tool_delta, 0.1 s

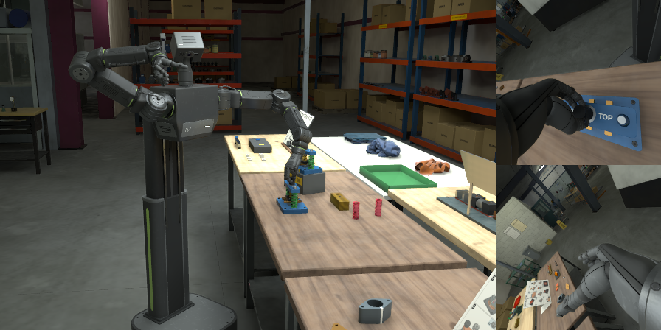R -246 73 1689, 84 23 -49, -55 30 -78, 81, tips 13 -10 103, 18 89 104, 3 90 105, -11 90 102, -24 88 86. L 203 576 2159, 14 98 17, 63 -22 74, 19, tips 12 -23 104, 21 -54 105, 6 -56 105, -8 -35 47, -18 -35 43. Base. Camera 714, 0 23 97, 100 0 0

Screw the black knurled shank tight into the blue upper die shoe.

R500500500 L500499500501485568485t502481494i497510496m500509496r500500500l500500500 B500500500
